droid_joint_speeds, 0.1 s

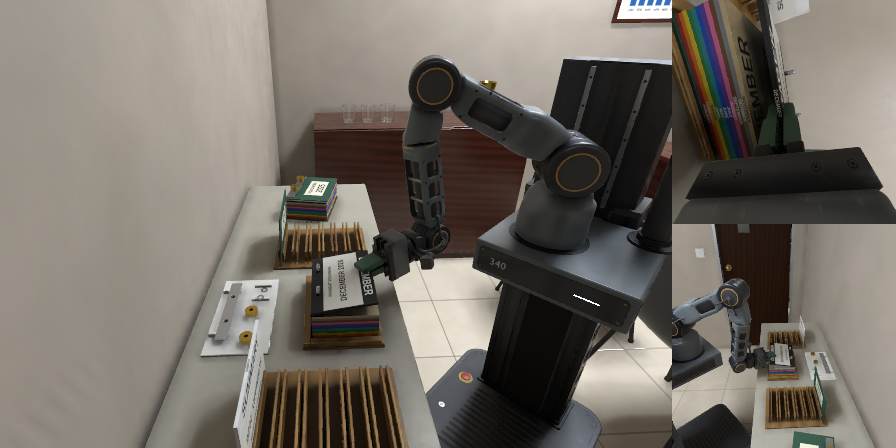R joints 55 55 135 139 89 -92, 386 -248 94, 96 -23 -15, 12 -12 99, 5. Torso joints 546. Base. Camera 908 212 569, -61 -64 -46, -72 70 -1

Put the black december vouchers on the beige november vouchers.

[0.00, 0.02, -0.01, 0.00, 0.00, 0.00, 1.00, 0.000, 0.000, 0.000, 0.00]
